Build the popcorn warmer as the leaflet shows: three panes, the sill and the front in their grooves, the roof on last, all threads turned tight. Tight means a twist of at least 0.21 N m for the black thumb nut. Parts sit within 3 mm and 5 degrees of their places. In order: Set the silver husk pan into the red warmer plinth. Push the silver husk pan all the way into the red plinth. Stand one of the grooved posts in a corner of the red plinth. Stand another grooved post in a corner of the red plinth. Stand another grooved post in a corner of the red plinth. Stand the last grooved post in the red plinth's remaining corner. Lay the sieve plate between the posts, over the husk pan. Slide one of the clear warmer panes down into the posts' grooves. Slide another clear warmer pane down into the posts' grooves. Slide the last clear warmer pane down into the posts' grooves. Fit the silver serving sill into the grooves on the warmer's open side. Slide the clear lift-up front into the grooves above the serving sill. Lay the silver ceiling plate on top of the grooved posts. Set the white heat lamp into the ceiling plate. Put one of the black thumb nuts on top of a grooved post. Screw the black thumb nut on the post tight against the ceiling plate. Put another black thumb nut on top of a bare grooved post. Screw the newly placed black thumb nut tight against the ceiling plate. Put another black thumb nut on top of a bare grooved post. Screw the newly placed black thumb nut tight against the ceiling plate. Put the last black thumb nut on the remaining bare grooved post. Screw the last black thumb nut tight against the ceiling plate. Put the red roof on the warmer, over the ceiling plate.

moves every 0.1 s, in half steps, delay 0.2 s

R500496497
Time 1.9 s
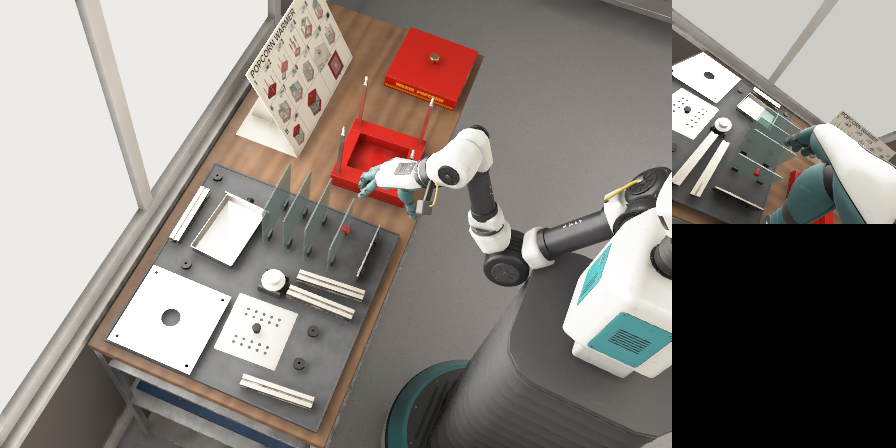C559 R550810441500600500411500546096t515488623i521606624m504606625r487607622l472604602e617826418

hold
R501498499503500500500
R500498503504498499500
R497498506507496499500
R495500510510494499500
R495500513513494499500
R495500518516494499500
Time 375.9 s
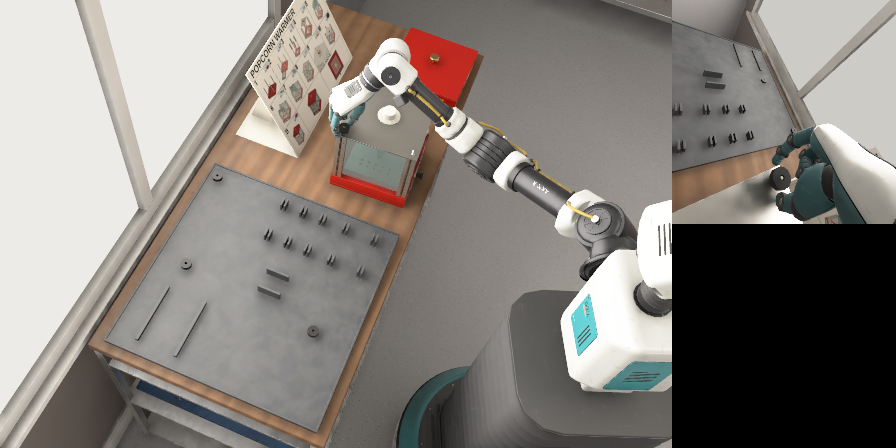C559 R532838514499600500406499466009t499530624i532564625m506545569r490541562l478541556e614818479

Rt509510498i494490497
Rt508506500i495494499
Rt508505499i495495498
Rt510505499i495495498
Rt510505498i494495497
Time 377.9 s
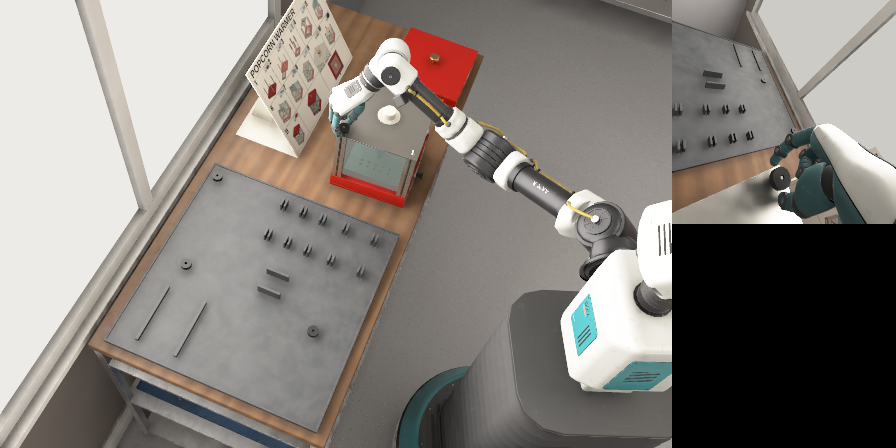C559 R532838514499600500406499466007t498532624i532562625m506545569r490541562l478541556e614818479

Rt509507500
Rt509506500i495494499
Rt509505499i495494498
Rt510505499i494495498
Rt511506498i493495497
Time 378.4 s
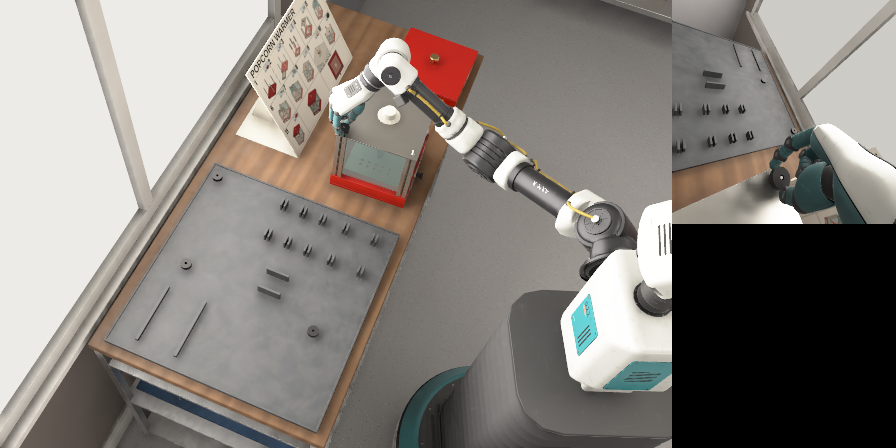C559 R532838514499600500406499466004t502534624i528560625m506545569r490541562l478541556e614818479

Rt513506498i493494497
Rt513508497i493493497
Rt512509497i494492497
Rt510510497
Rt505501500i497501500
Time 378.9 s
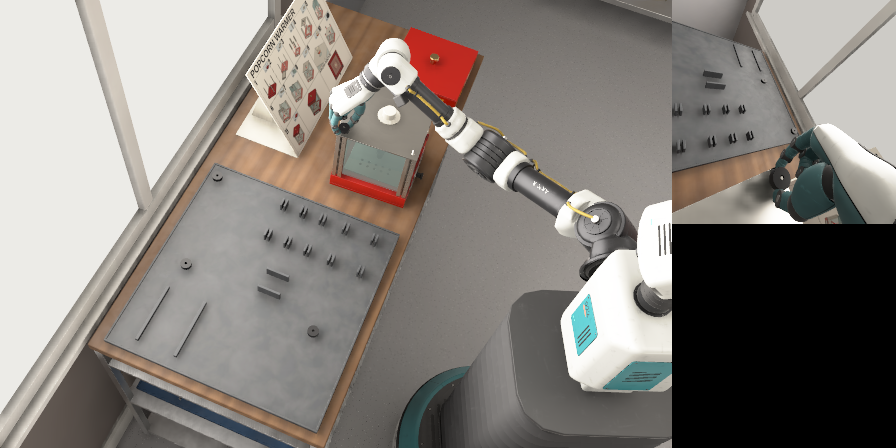C559 R532838514499600500406499466012t512528624i518565625m506545569r490541562l478541556e614818479

Rt503498500i498503500
Rt502496500i499505500
Rt498497500i502503500
Rt491499500i509501500
Rt484504500i514496500
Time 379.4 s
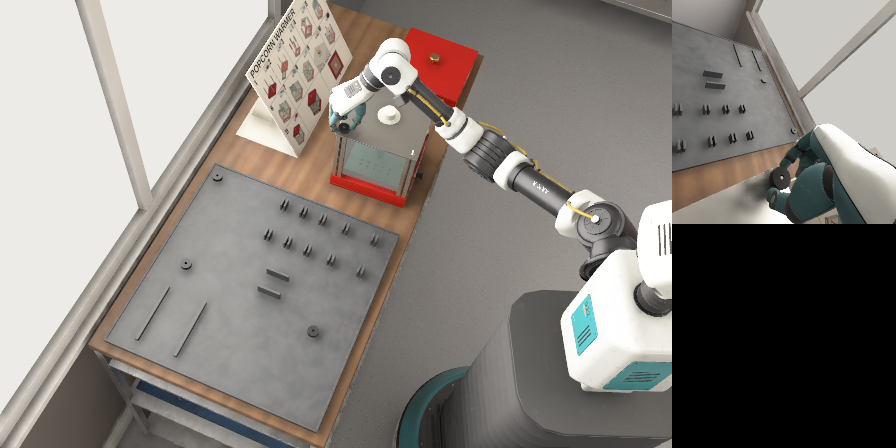C559 R532838514499600500406499466017t516525624i515570625m506545569r490541562l478541556e614818479

Rt484508500i515493500
Rt491509499i509492499
Rt500510499i501491499
Rt507511499i495490498
Rt508510499i493490498
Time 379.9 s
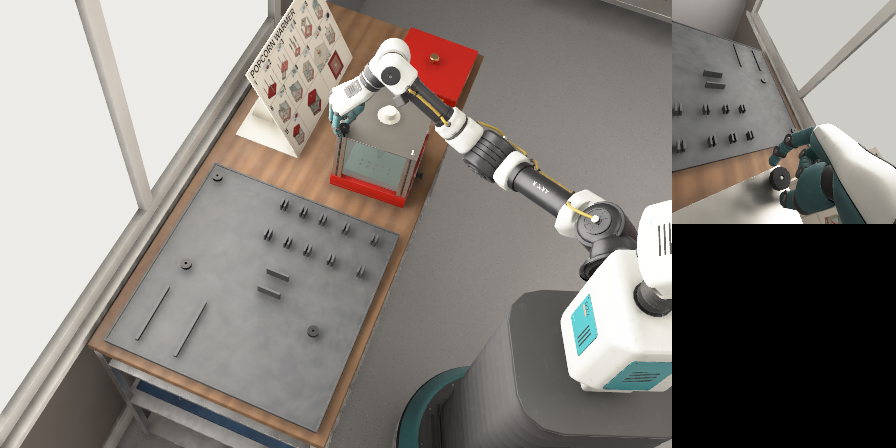C559 R532838514499600500406499466005t499534624i532561625m506545569r490541562l478541556e614818479

Rt509506499i495493498
Rt509506499i495494498
Rt510505499i495494498
Rt511506498i494495497
Rt512506498i493495497
Rt513507498i493494497
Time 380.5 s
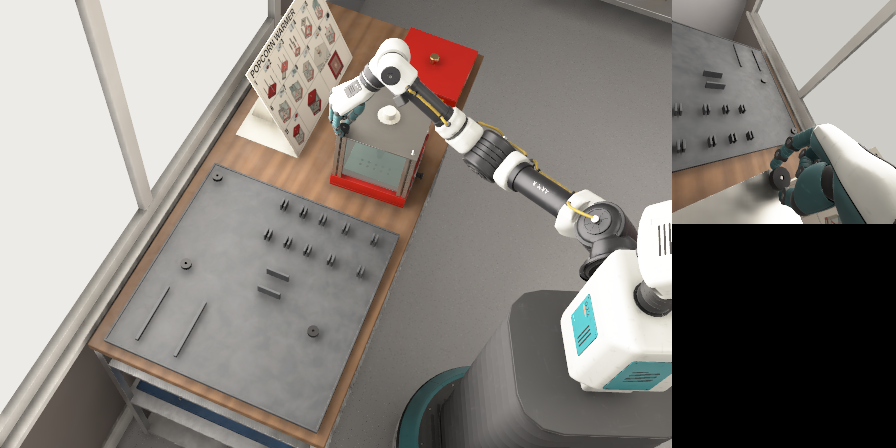C559 R532838514499600500406499466006t503533624i527561625m506545569r490541562l478541556e614818479

Rt512509497i493493497
Rt511510497i495491497
Rt509511497i497491498
R503496497t505499500i498502500
Rt503496500i499505500
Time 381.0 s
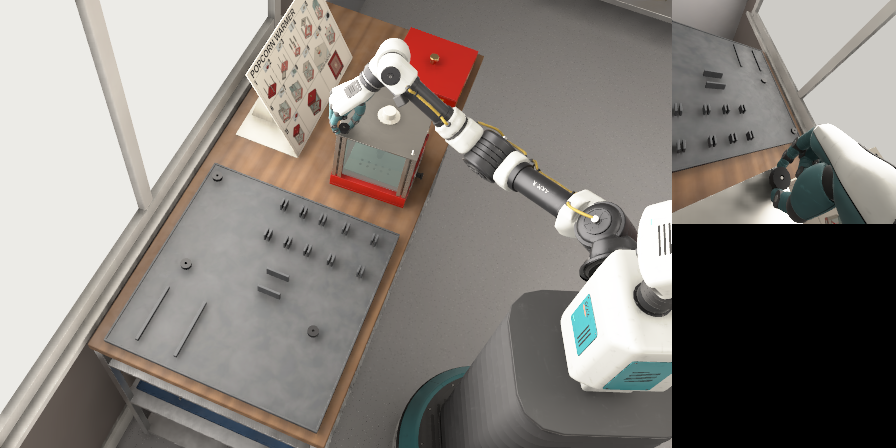C559 R532838514499600500406499466012t514528624i516565625m506545569r490541562l478541556e614818479

Rt500496500
Rt493498500i506502500
Rt486502500i512498500
Rt483507500i516493500
Rt488509500i512492500
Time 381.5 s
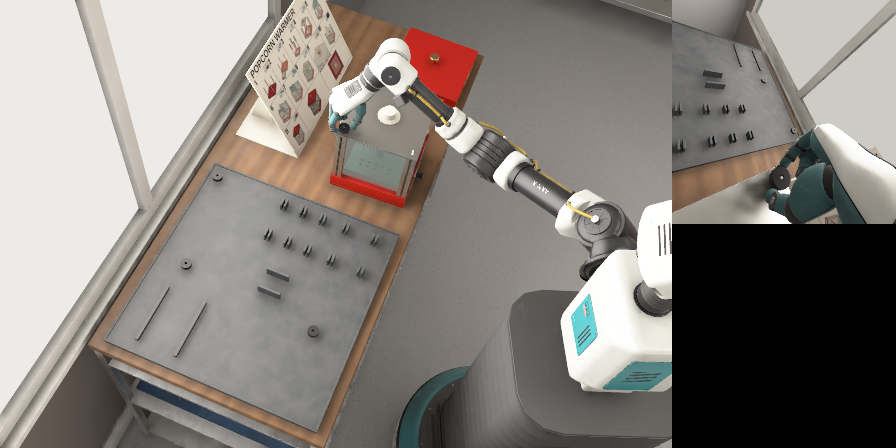C559 R532838514499600500406499466018t513525624i518570625m506545569r490541562l478541556e614818479

Rt496509499i504491499
Rt504510499i496490498
Rt508510499i493490498
Rt509507500
Rt509506499i495494498
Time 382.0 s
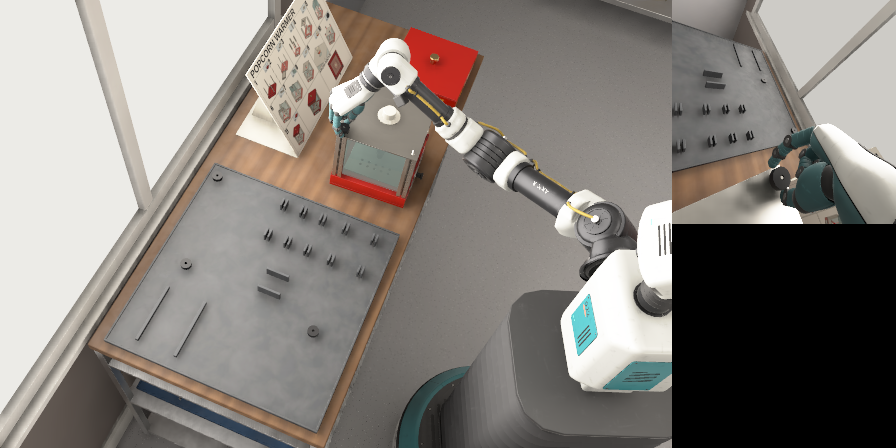C559 R532838514499600500406499466003t500535624i530559625m506545569r490541562l478541556e614818479

Rt510506499
Rt510506498i494494497
Rt512506498i493494497
Rt512507498i492494497
Rt513508497i493493497
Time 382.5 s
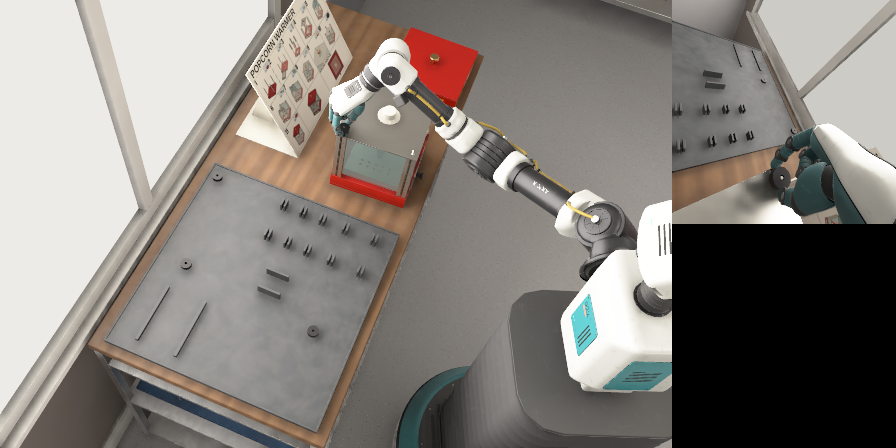C559 R532838514499600500406499466006t504532624i526562625m506545569r490541562l478541556e614818479

Rt512510497i494492497
hold
Rt505500500i498500500
Rt502497500i499504500
Rt501496500i499504500
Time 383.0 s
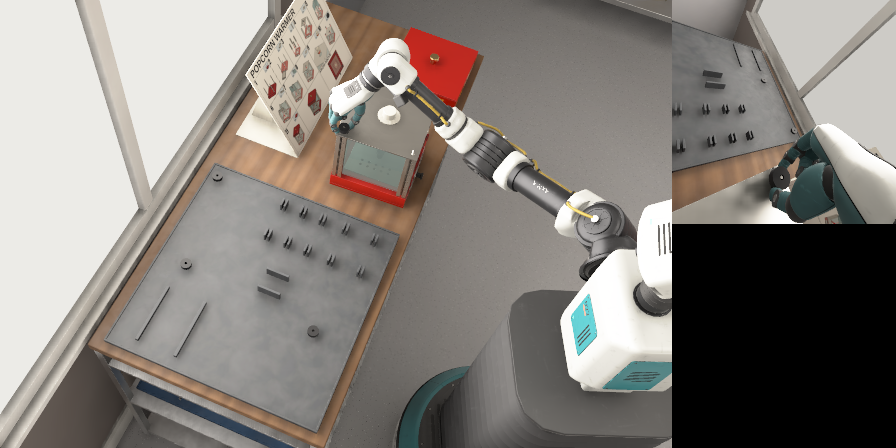C559 R532839514499600500406499466012t515529624i515566625m506545569r490541562l478541556e614818479

Rt497497500i503503500
Rt489500500i510500500
Rt484505500i515495500
Rt485508500i515492500
Rt493509499i508492499
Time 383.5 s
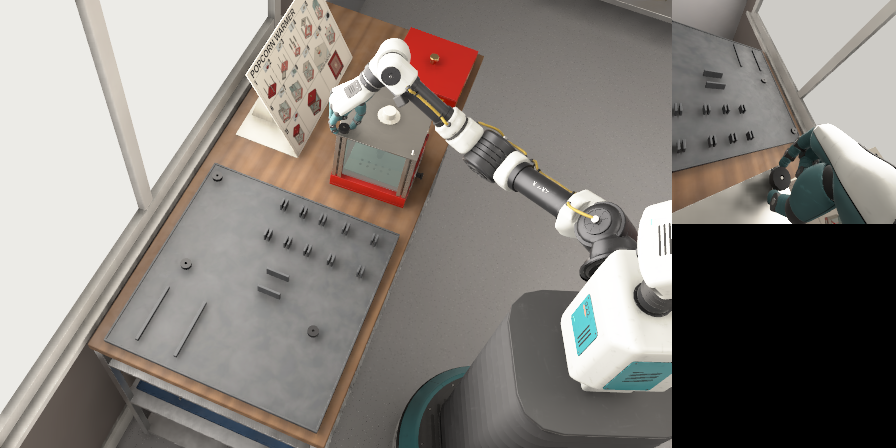C559 R532838514499600500406499466017t509525624i521570625m506545569r490541562l478541556e614818479

Rt501510499i499491499
Rt508511499i494490498
Rt509507500i494492498
hold
Rt509505499i495495498
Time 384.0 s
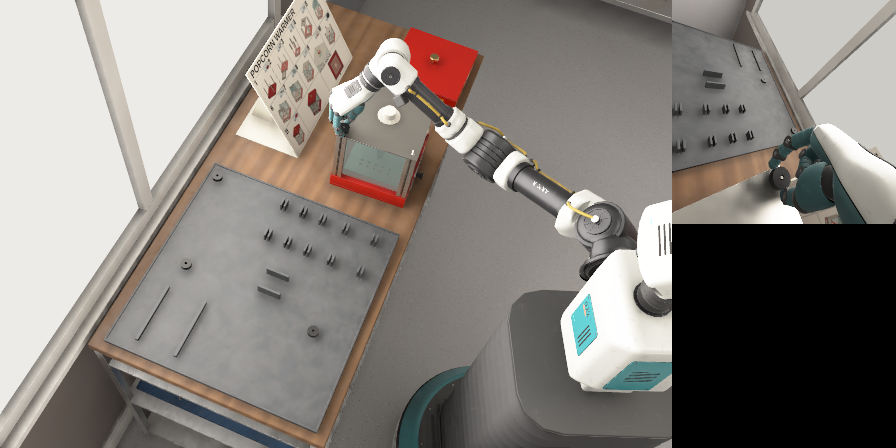C559 R532838514499600500406499466002t501535624i530559625m506545569r490541562l478541556e614818479

Rt510505499i495495498
Rt511505498i493495497
Rt511506497i493494497
Rt512507497i493494497
Rt511509497i494493497
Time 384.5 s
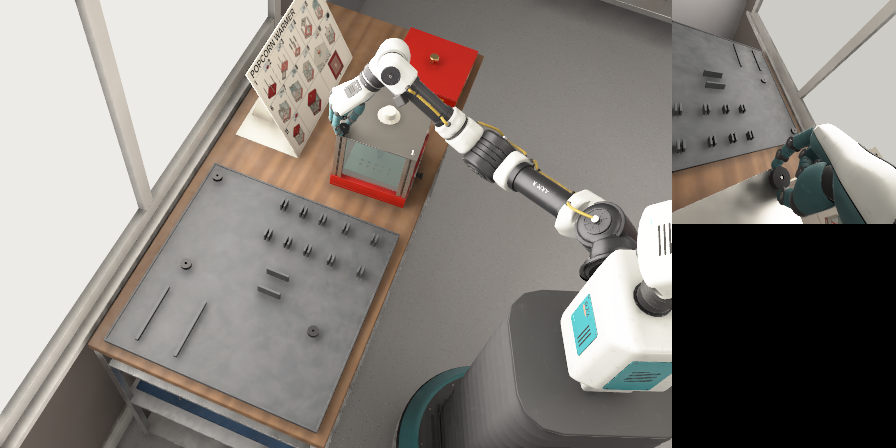C559 R532838514499600500406499466007t506532624i524562625m506545569r490541562l478541556e614818479

Rt510510498i496492498
Rt505500500i496501500
Rt504498500i498503500
Rt502496500i498505500
Rt499496500i501504500
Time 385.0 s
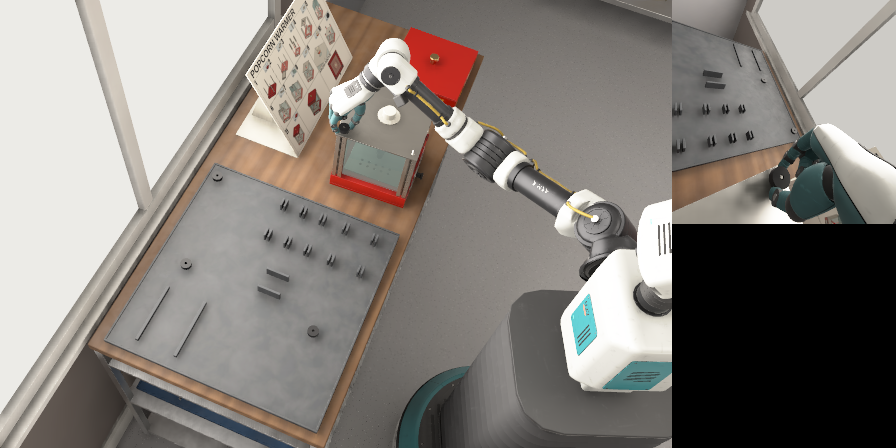C559 R532838514499600500406499466012t515528624i515566625m506545569r490541562l478541556e614818479

Rt492498500i507502500
Rt486503500i514497500
Rt484508500i516493500
Rt489509500i510492500
Rt498509499i502491499
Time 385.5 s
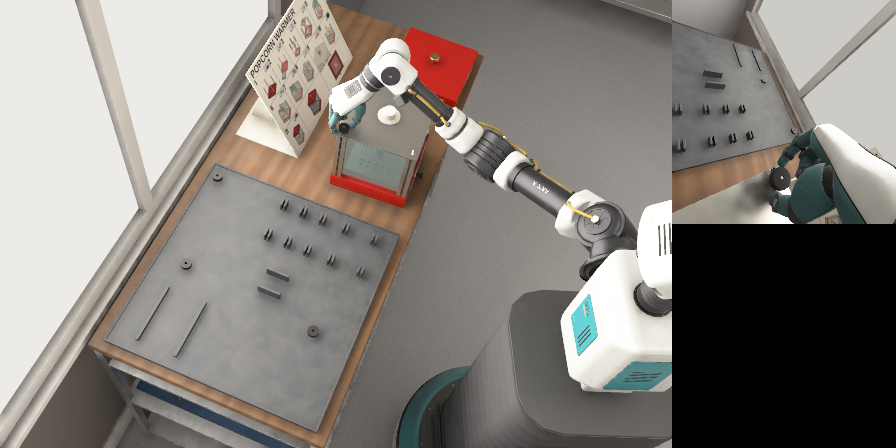C559 R532838514499600500406499466016t506526624i525569625m506545569r490541562l478541556e614818479

Rt505510499i495490498
Rt509510498i494489497
Rt509506499i496494498
Ri496494498
Rt509505499i494495498
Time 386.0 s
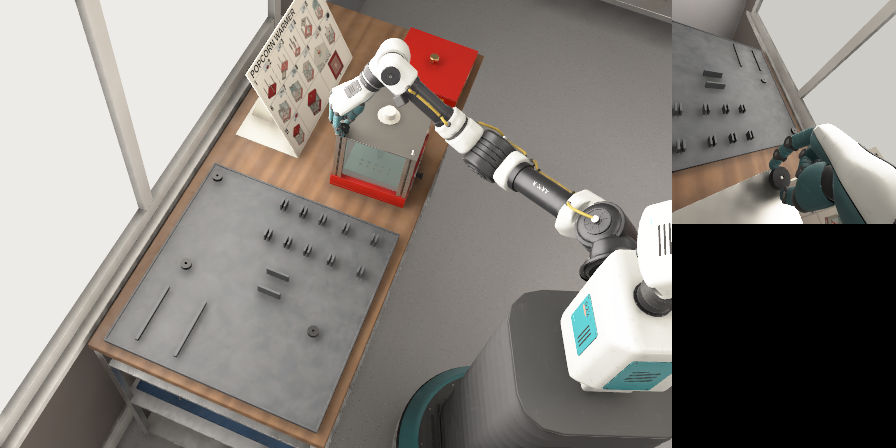C559 R532838514499600500406499466002t501535624i529559625m506545569r490541562l478541556e614818479

Rt510505499i493495498
Rt512505498i493495497
Rt512507497i493494497
Rt512508497i494493497
Rt511509497i495492497
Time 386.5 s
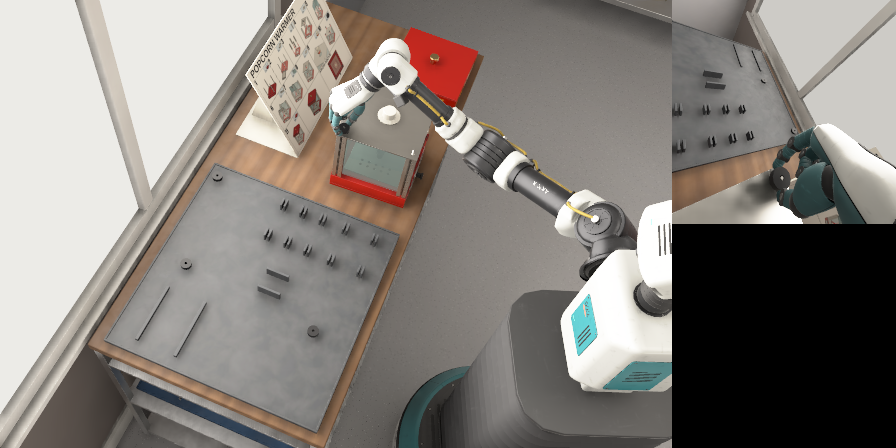C559 R532838514499600500406499466008t506531624i523563625m506545569r490541562l478541556e614818479

Ri497491498
Rt505500500i498502500
R504496496t503497500i498505500
Rt501496500i499505500
Rt495497500i505503500
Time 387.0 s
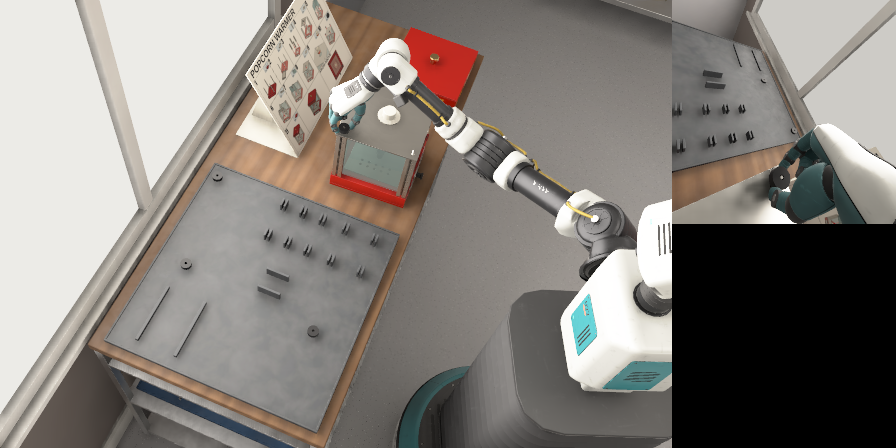C559 R532838514499600500406499466013t516528624i515567625m506545569r490541562l478541556e614818479

Rt488501500i512499500
Rt484506500i516494500
Rt486508500i513492500
Rt494509500i505491500
Rt503510499i498490498
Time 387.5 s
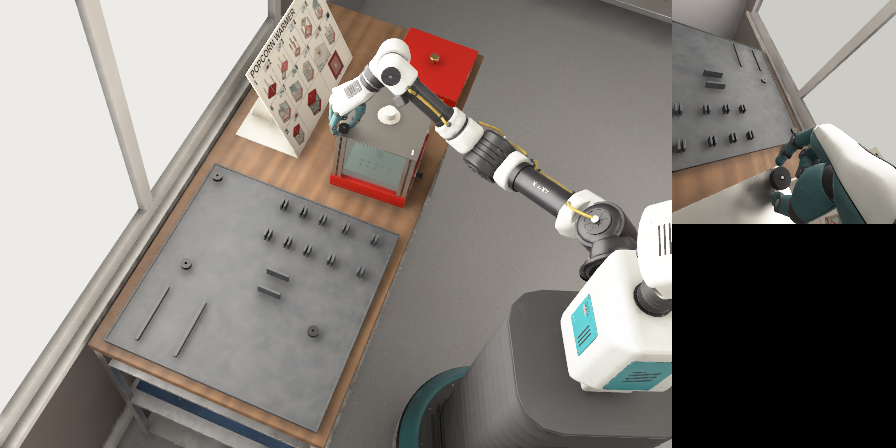C559 R532839514499600500406499466013t503528624i529567625m506545569r490541562l478541556e614818479

Rt508511499i494489498
Rt509507500i494493498
hold
Rt509506499i494494497
Rt510505498i494495497
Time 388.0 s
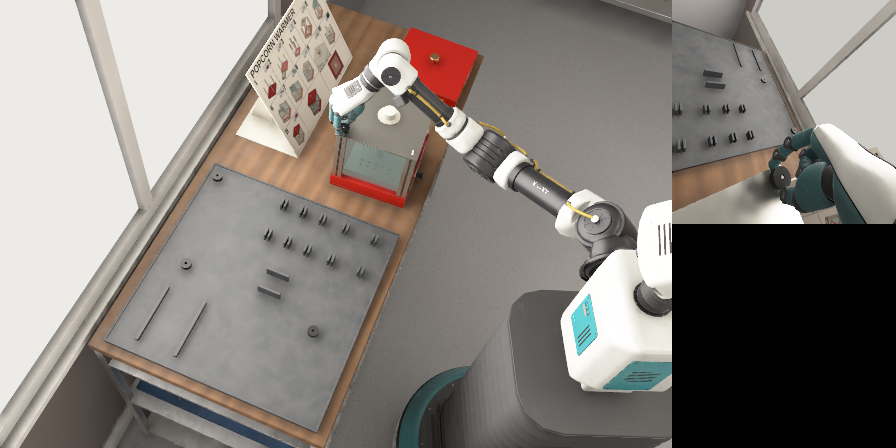C559 R532839514499600500406499466003t501535624i529560625m506545569r490541562l478541556e614818479

Rt512505498i494495497
Rt512506497i493494497
Rt512508497i493493497
Rt512509497i494492497
Ri496491497
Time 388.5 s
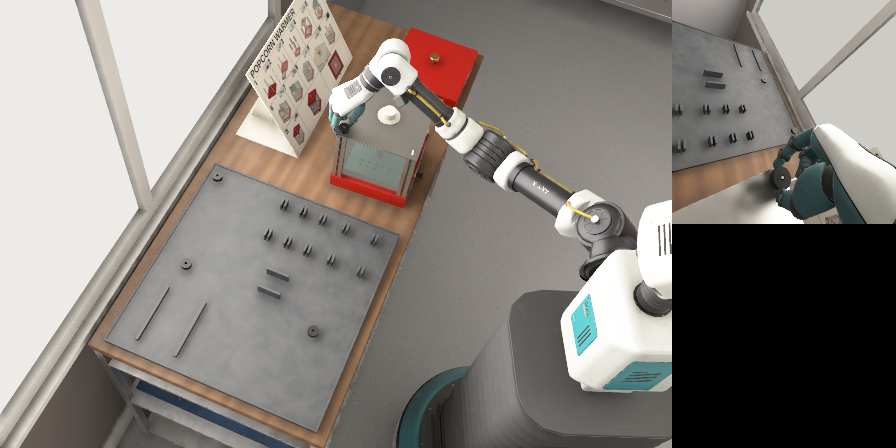C559 R532839514499600500406499466010t508530624i522564625m506545569r490541562l478541556e614818479

Rt506500500i497500500
Rt503498500i498503500
Rt502496500i499504500
Rt497497500i502503500
Rt491499500i509501500
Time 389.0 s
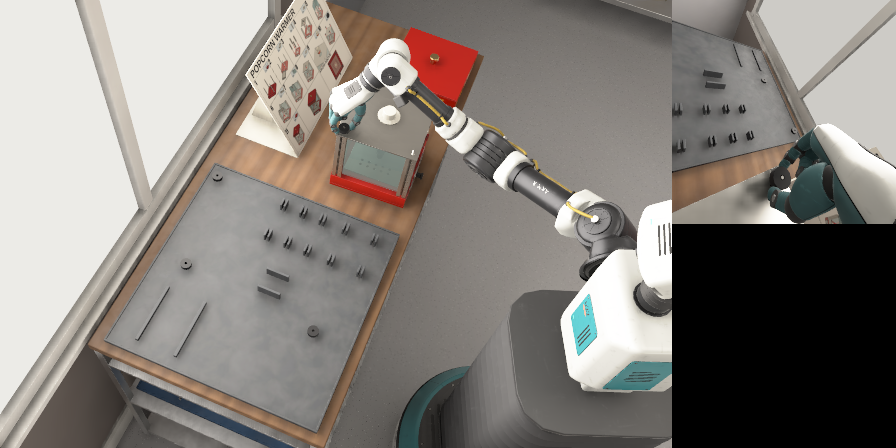C559 R532839514499600500406499466014t517527624i515568625m506545569r490541562l478541556e614818479

Rt484504500i514496500
Rt484508500i515493500
Rt491509500i509492500
Rt500510499i501491499
Rt507510499i495490498
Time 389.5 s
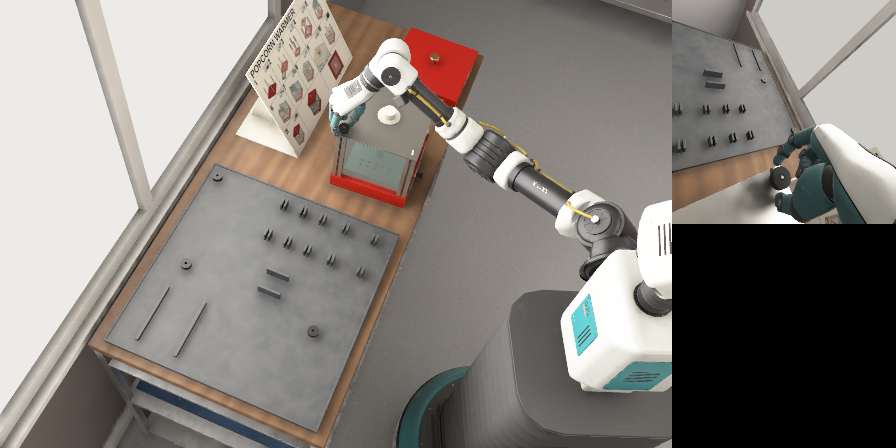C559 R532839514499600500406499466011t500529624i531565625m506545569r490541562l478541556e614818479

Rt508510498i493490497
Rt509506500i495493498
Rt509505499i495494498
Rt510505499i494494498
Rt511505498i493495497
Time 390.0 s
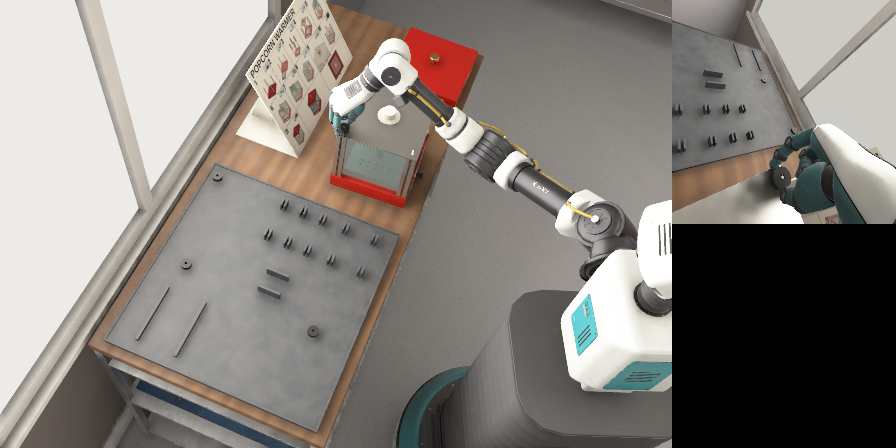C559 R532839514499600500406499466003t502534624i529560625m506545569r490541562l478541556e614818479

Rt512506498i493494497
Rt513508498i493493497
Rt512509497i494492497
Rt511510497i495491497
Rt509511497
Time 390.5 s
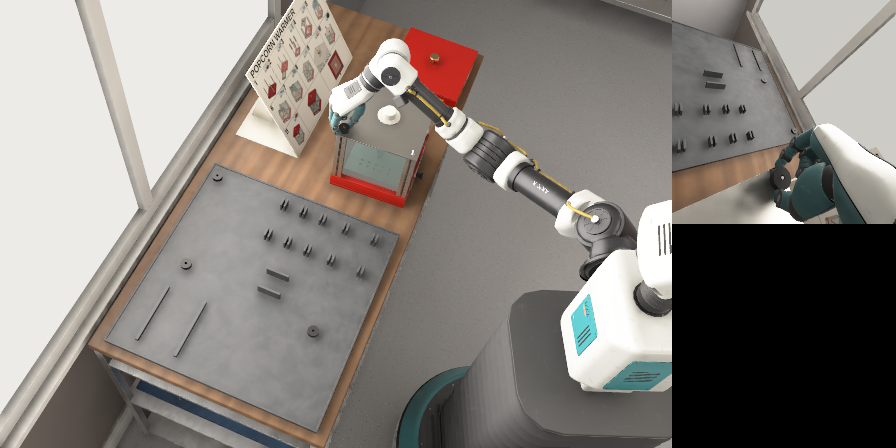C559 R532839514499600500406499466011t510529624i519565625m506545569r490541562l478541556e614818479

Rt504499500i497502500
Rt502496500i498505500
Rt500496500i500504500
Rt493498500i506502500
Rt487502500i513498500
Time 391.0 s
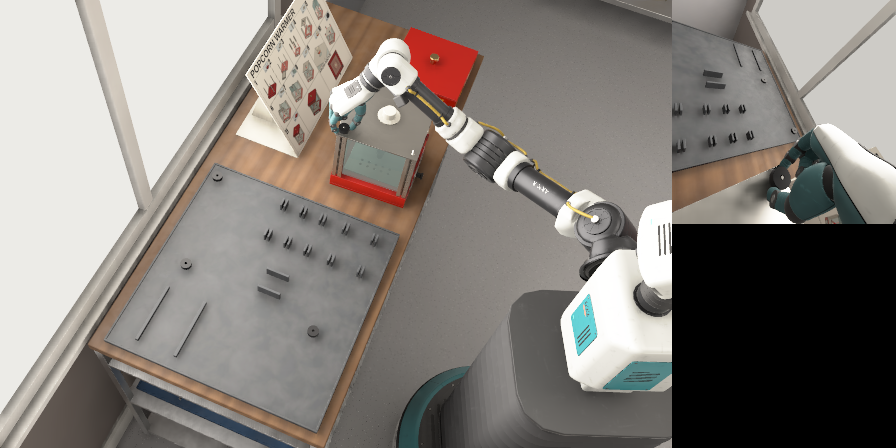C559 R532839514499600500406499466017t517525624i515569625m507545569r490541562l478541556e614818479

Rt483507500i516494500
Rt488509500i512492500
Rt496509499i504491499
Rt505510499i497490498
Rt508510499i493489498
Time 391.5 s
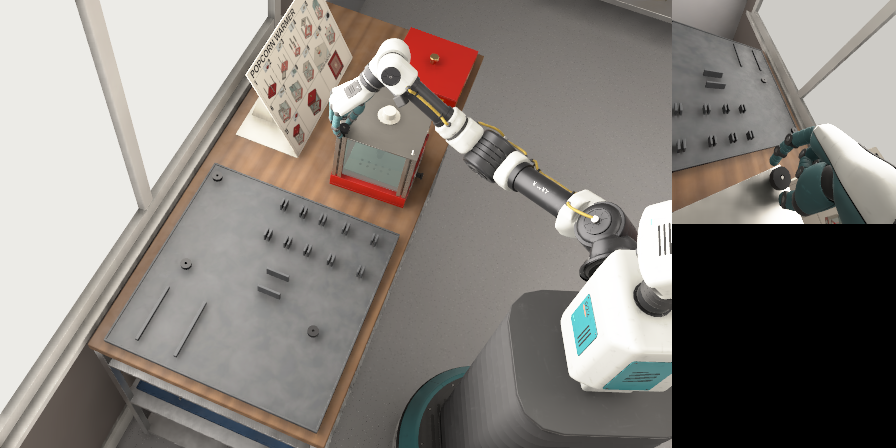C559 R532839514499600500406499466006t499533624i532562625m506545569r490541562l478541556e614818479

Rt509507500i494493499
Rt509506499i495494498
Rt510506499i495494497
Rt511506498i494494497
Rt512506498i493494497
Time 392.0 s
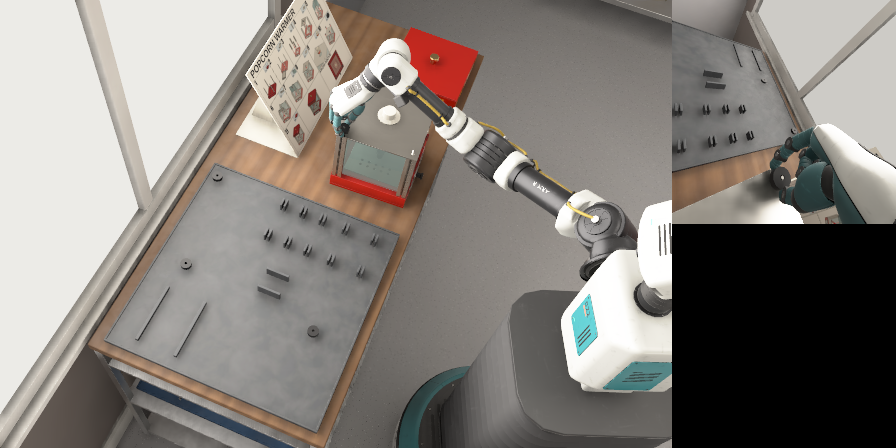C559 R532839514499600500406499466004t502533624i528561625m506545569r490541562l478541556e614818479

Rt512507497i492494497
Rt512508497i493493497
Rt511510497i494491497
Rt509511497
Rt504500500i498501500
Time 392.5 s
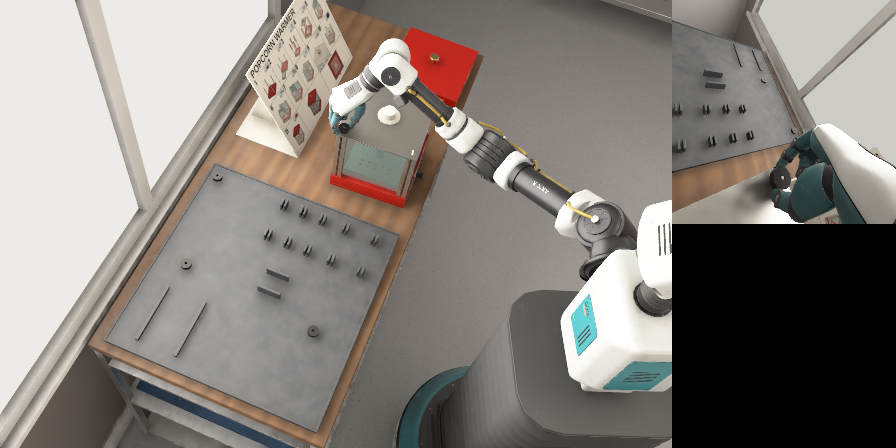C559 R532839514499600500406499466012t513529624i517565625m506545569r490541562l478541556e614818479

Rt502497500i499504500
Rt500496500i499505500
Rt496497500i503503500
Rt489500500i510500500
Rt484505500i515495500
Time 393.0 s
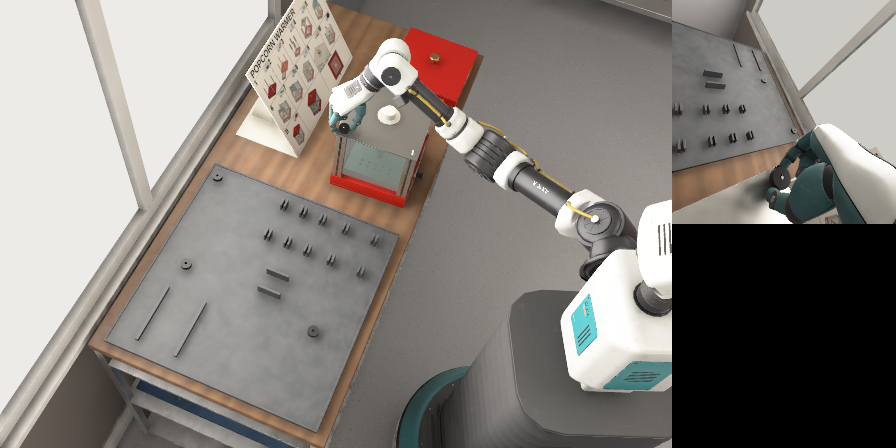C559 R532838514499600500406499466018t516525624i515570625m506545569r490541562l478541556e614818479

Rt485508500i515492500
Rt492509499i507492499
Rt501510499i499491499
Rt507511499i494489498
Rt510507500
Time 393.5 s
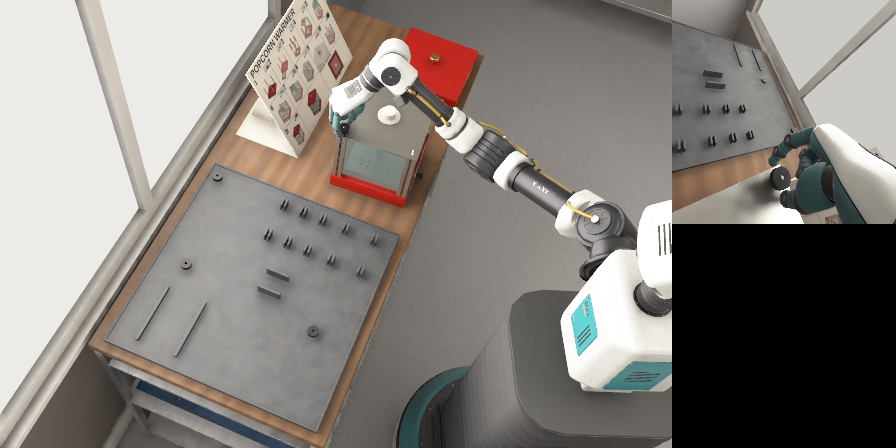C559 R532839514499600500406499466004t499534624i531561625m506545569r490541562l478541556e614818479

Ri496494498
Rt509505499i495495498
Rt510505498i494495497
Rt511505498i493495497
Rt512506498i493495497
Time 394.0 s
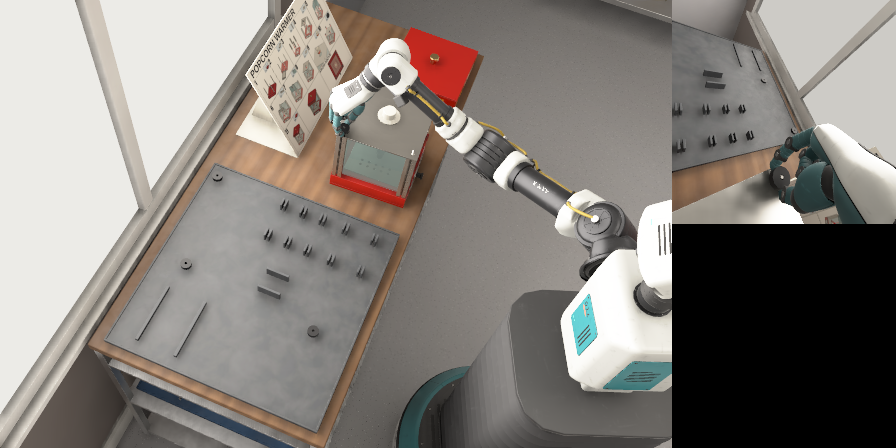C559 R532839514499600500406499466004t503534624i527561625m506545569r490541562l478541556e614818479

R503496497t512507498i493494498
Rt511508497i494493497
Rt510509497i496491498
Rt506500500i497501500
Rt504498500i498503500
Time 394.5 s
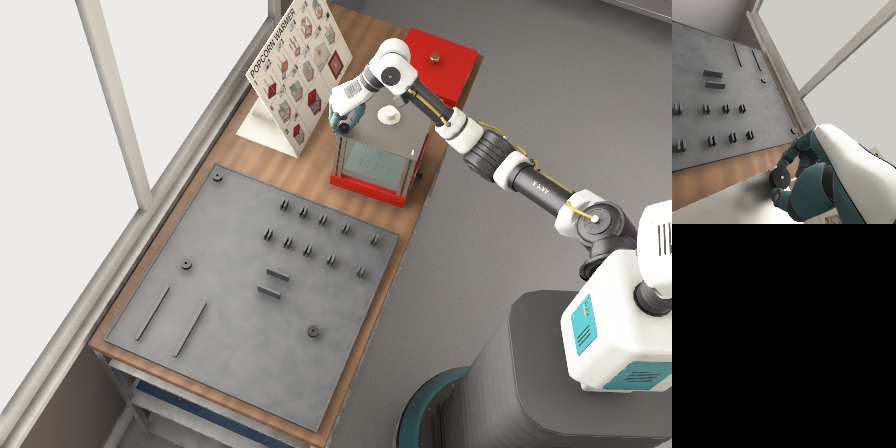C559 R532839514499600500406499466011t513529624i517565625m506545569r490541562l478541556e614818479

Rt502496500i498505500
Rt499496500i501504500
Rt492498500i508501500
Rt485503500i514497500
Rt483507500i515493500
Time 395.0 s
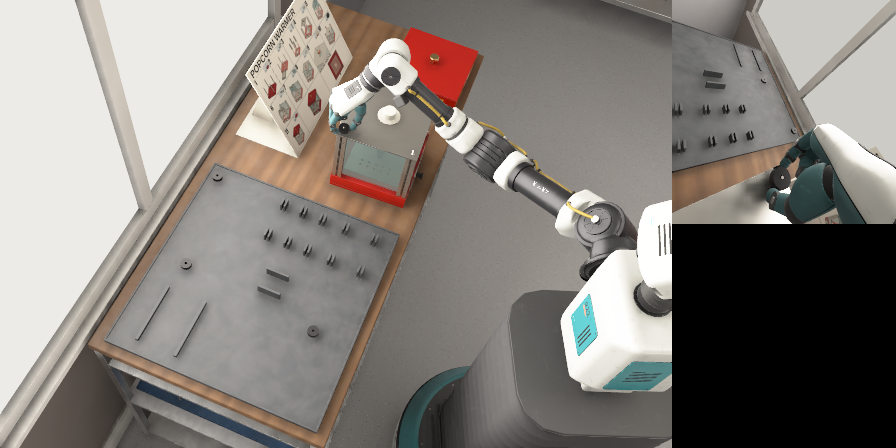C559 R532839514499600500406499466018t515525624i517570625m506545569r490541562l478541556e614818479

Rt489509499i510492499
Rt498510499i502491499
Rt506511499i496490498
Rt509510499i494490498
Rt509506500i495494498
